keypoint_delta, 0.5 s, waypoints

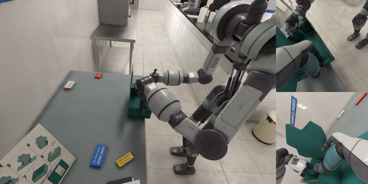R 80 710 917, -4 -5 -100, -100 2 3, 40, tips 28 16 154, 24 97 155, 9 54 91. L 91 749 704, -8 90 -42, -5 -43 -90, 6, tips 22 -39 151, 24 -76 152, 9 -55 82. Base. Camera 1575, 5 63 78, 100 -8 0

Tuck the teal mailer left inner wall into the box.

R498497501504497499496499500t494499499i497505500m500500500 L498495485503515530503506522t502473492i503521493m500500499 B500500500
